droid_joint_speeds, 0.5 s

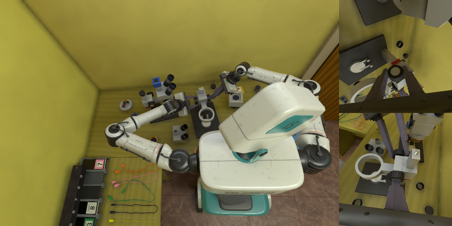R joints 85 17 -94 74 -66 60 -52, 503 70 179, -11 56 -82, 98 18 0, 0. L joints 99 71 -118 125 -118 29 -21, 480 182 179, 52 -48 -71, 85 16 51, 44. Torso joints 376. Base. Camera -135 156 1240, 45 15 -88, 2 -99 -16

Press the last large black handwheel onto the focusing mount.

[0.00, 0.00, 0.00, 0.00, 0.00, 0.00, 0.00, 1.00, -0.02, -0.05, 0.03, 0.00, -0.05, 0.02, 0.08, 0.74, 0.000, 0.000, 0.000, 0.000]
